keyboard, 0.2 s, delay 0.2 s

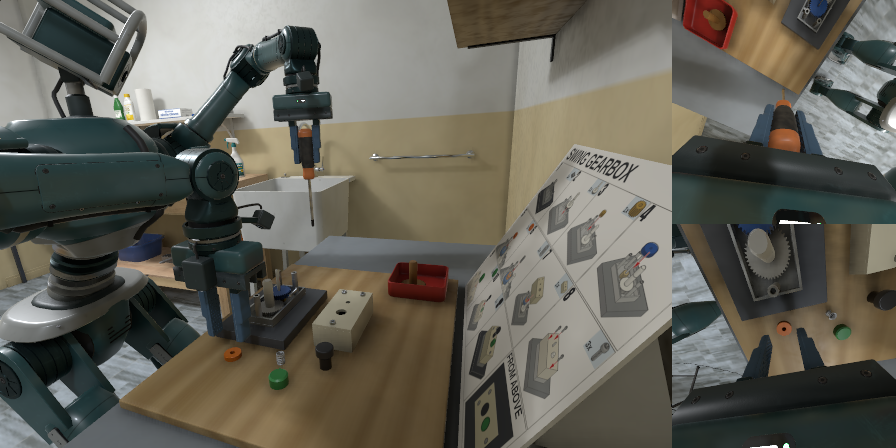R -162 251 411, -1 100 0, 93 1 -36, 36. L -62 50 707, 0 100 -2, -100 0 7, 29. Base. Camera 1159, -2 26 96, 100 6 0

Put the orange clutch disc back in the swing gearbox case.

R> f8 L> x28
